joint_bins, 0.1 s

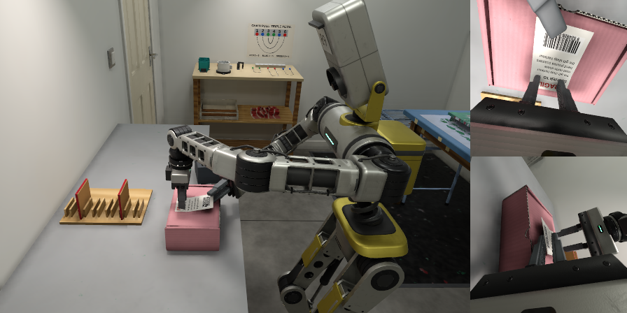R joints 23 42 -52 126 8 -28 -42, 440 -20 101, 69 70 -19, 27 0 96, 13. L joints 93 3 -97 58 -84 86 54, 531 -6 93, 1 0 -100, 2 100 0, 34. Torso joints 413. Base. Camera 438 903 698, -6 -89 -45, -100 5 4

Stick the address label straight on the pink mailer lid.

124 130 129 134 126 124 129 30 128 128 128 128 128 128 128 78 128 128 128 128
